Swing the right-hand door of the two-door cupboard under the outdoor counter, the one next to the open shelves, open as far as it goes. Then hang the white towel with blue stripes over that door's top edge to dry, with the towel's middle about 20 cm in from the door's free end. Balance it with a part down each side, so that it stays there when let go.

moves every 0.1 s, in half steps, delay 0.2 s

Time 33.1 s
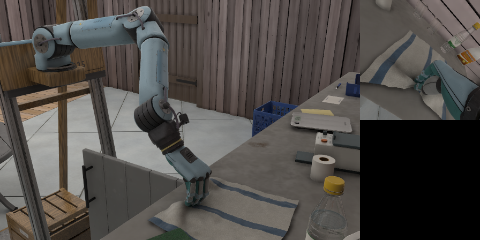C520 R512627451501600500585499447000t514540626i520552626m504550626r487547621l473549609e473532547

R497486505t508551470i501472486e505496509
R495466510
R493438514
R493416516
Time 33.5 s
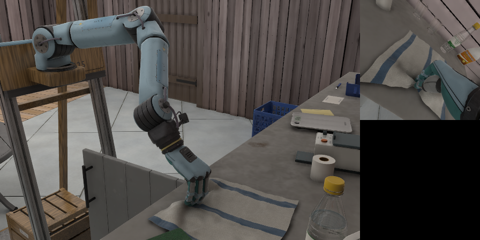C520 R511625452500600500585500447000t516542626i521553626m504549627r487547621l473549609e473531548

R493396519
R490382522501498502500
R489372525501486502500e488424529
R489366527500474500500
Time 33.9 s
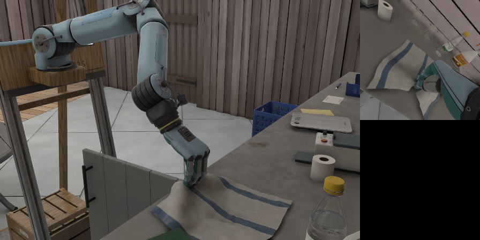C520 R510609455500600500585500447000t516542626i521553627m504549627r487547621l473549609e473520553

R486366530500462500500
R484366534500458500500
R483374548500454500500
R479384565500454500500
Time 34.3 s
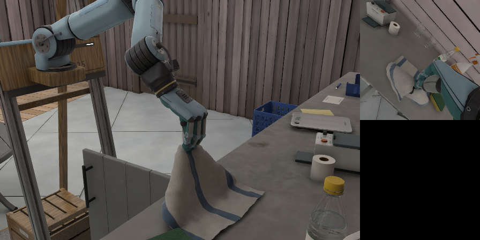C520 R508586460500600500594500465000t516542626i521553626m504550627r487547621l473549609e468506556

R473400586500454500500
R469418602501454502500
R466442615501454502500
R464462625503454500500
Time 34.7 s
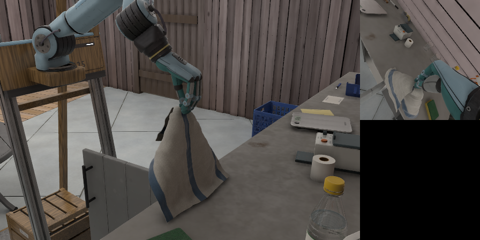C520 R504568473500600499600500491000t515542626i521553626m504550627r487547621l473549609e463492562

R463480630503454500500e477442569
R463492633503454500500
R463498633501454502500
R462500634500454500500
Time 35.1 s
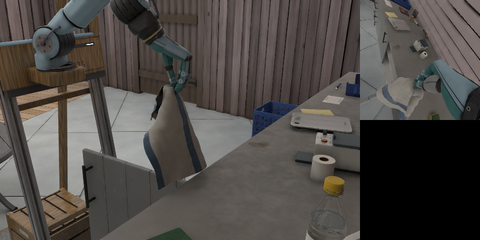C520 R498564494500600500598500519000t515542626i521553626m504550627r487547621l473549609e458481574

R462502634500454500500
R460508633501454502500
R458522627501454502500
R453538621501454502500e481476545
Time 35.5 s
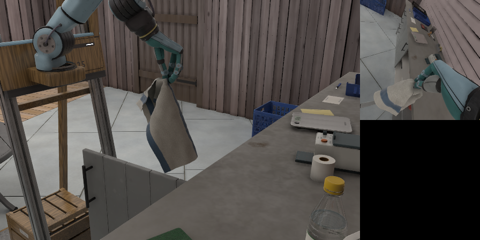C520 R491564517500600499589500545000t515543626i521553626m504550627r487547621l473549609e452471585

R448558609501454502500
R444576595501454502500
R444592573501454502500
R446602556503456500500
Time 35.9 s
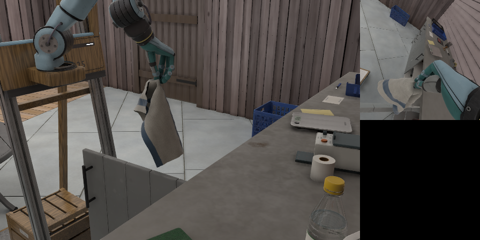C520 R482573536500600499574500567000t515543625i521553626m504550627r487547621l473549609e449468592

R451602541502460499500
R455594530500464500500e549550474
R464580522500476500500e543546480
R470564517e534538484
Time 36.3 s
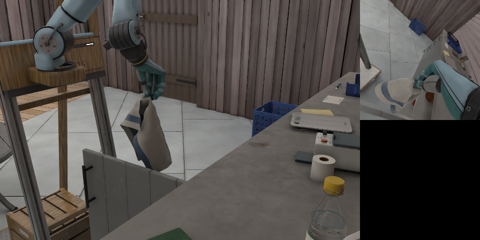C520 R474591544500600500555500584000t515543625i521553626m504550627r487547621l473549609e456475588

R481538511500496500500
hold
hold
hold
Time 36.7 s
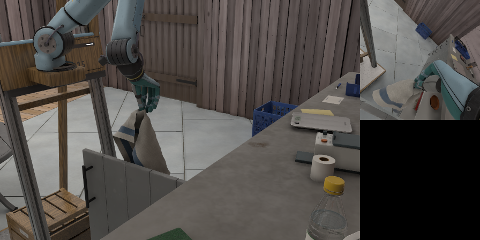C520 R470599547500600500550500587000t515543625i521553626m504550627r487547621l473549609e460480586

hold
hold
R500498500
hold
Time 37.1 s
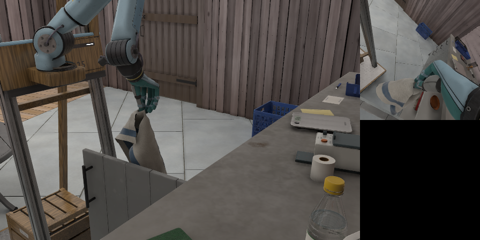C520 R470599547500600500550500587000t515543625i521553626m504550627r487547621l473549609e460480586

R500500500
hold
R500498500
hold
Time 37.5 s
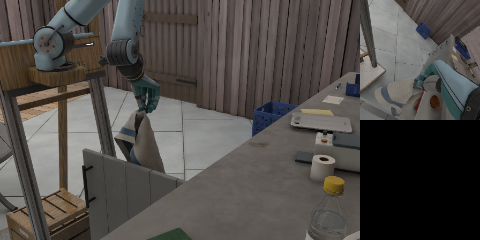C520 R470600546500600500550500587000t515543625i521553626m504550627r487547621l473549609e461480586

hold
R498498501
hold
hold
